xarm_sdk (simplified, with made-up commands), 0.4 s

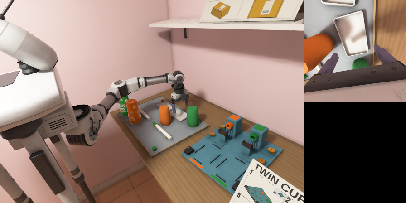R 852 129 886, 0 0 -100, 100 9 0, 104. Base. Camera 271 -697 1508, 37 80 -48, 86 -48 -15
arm.set_servo_cartesian([852.1, 129.0, 886.4, -179.9, 0.0, 95.2])
arm.set_gripper_position(803)
base.move(0.0, 0.0, 0.0)

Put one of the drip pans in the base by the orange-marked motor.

arm.set_servo_cartesian([852.6, 132.9, 868.8, -180.0, -0.1, 95.3])
base.move(0.1, -0.1, 0.0)
